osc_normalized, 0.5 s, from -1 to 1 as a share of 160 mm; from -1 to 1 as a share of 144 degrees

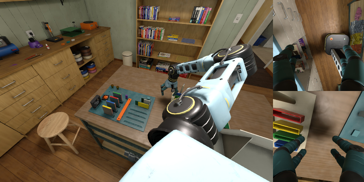R 226 -670 96, 4 -8 -100, 87 49 -1, 64, tips 19 -40 131, 19 40 131, -19 40 131, -19 -40 131. L 301 357 231, 0 0 -100, 0 -100 0, 112, tips 19 66 131, 19 -66 131, -19 -66 131, -19 66 131. Base. Head -55 44. Camera 100 -68 659, 41 -59 -70, -82 -58 0

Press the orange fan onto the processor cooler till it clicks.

[0.000, 0.003, 0.003, 0.000, 0.000, 0.000, -0.15, 0.000, 0.000, 0.000, 0.000, 0.000, 0.000, 0.000, 0.000, 0.000, 0.000, 0.000, 0.000, 0.000, 0.004, -0.001, 0.000, 0.000, 0.000, -1.00, 0.000, 0.000, 0.000, 0.000, 0.000, 0.000, 0.000, 0.000, 0.000, 0.000, 0.000, 0.000, 0.621, 0.255, 0.018, 0.000, 0.000]
